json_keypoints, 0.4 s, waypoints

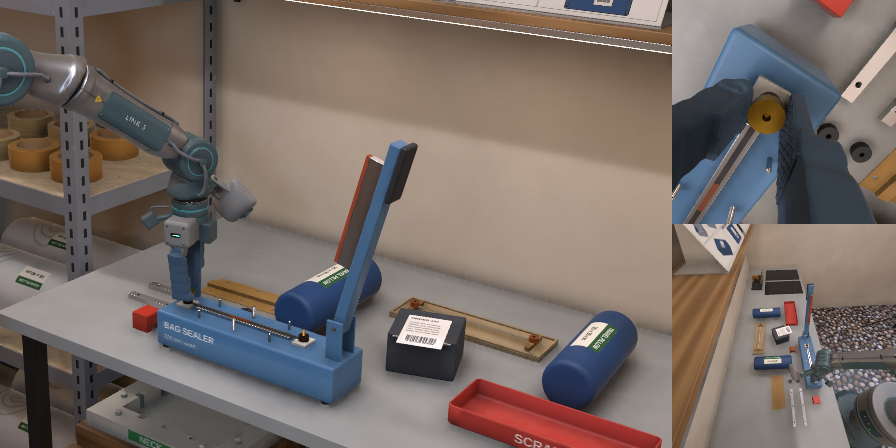R 451 -305 95, 0 -1 -100, 100 2 0, 23. Base. Camera -1103 -1044 854, 90 27 -34, 31 -95 4
{"arm": {"points": [450.9, -304.3, 214.7, 429.1, -305.4, 94.7, 472.1, -304.6, 94.6]}, "base": [0.0, 0.0, 0.000]}

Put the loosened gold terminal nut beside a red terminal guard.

{"arm": {"points": [446.3, -295.8, 215.4, 440.5, -304.5, 95.4, 451.8, -287.7, 95.4]}}
